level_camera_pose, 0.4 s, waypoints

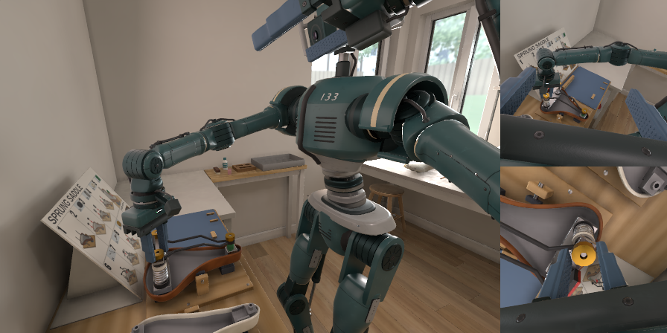R -222 334 467, 1 100 -1, -38 -1 -92, 31. L 59 -69 357, -67 32 67, 71 3 70, 110. Base. Camera 480, -1 28 96, 100 2 0
R444583367501600499462499408031 L515483339433532567571503570110 B500500500

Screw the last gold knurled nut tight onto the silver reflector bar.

R444583367501600499554499416031
